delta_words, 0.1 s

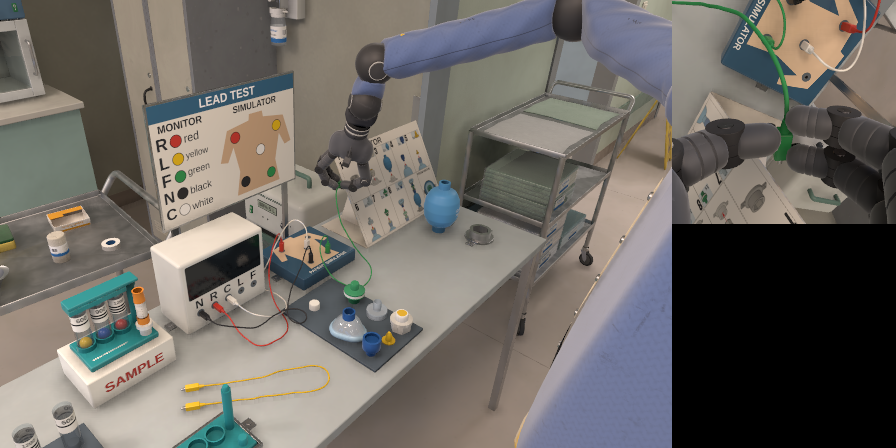R 22 616 1261, -20 94 27, -95 -26 19, 3, tips 0 -14 159, 15 10 160, -15 13 161. Base. Camera 862, 1 50 86, 100 -2 0

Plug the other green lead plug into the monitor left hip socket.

R left 48 down 14 near 37 tipaway 1 ccw 10 tipright 2 close 3t500512493i500490495m500489494
